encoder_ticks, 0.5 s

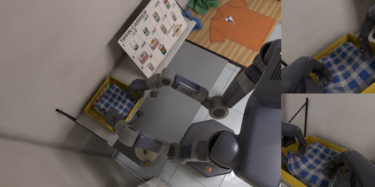R joints -65 49 48 82 -13 -64 5, 550 175 444, 10 50 -86, 95 20 23, 20, tips 15 29 124, 24 64 125, 6 64 125, -10 40 66, -21 39 59. L joints 29 34 -7 98 31 -86 -15, 567 295 435, 21 -15 -97, -97 11 -23, 20, tips 15 -29 124, 23 -64 125, 6 -65 125, -10 -40 66, -22 -39 60. Torso joints 835. Base. Camera 206 372 1484, 29 -21 -93, -82 -56 -13
1309,2609,2589,2986,1904,1322,2109,20,15,29,124,24,64,125,6,64,125,-10,40,66,-21,39,59,2377,2435,1964,3159,2398,1068,1874,20,15,-29,124,23,-64,125,6,-65,125,-10,-40,66,-22,-39,60,835,0,0,2048

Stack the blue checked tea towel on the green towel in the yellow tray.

1300,2607,2586,3004,1899,1308,2115,22,15,29,124,24,65,125,6,66,125,-10,40,66,-21,39,59,2384,2434,1968,3178,2404,1048,1875,22,15,-28,124,23,-66,125,6,-65,125,-10,-41,66,-22,-39,60,835,0,0,2048
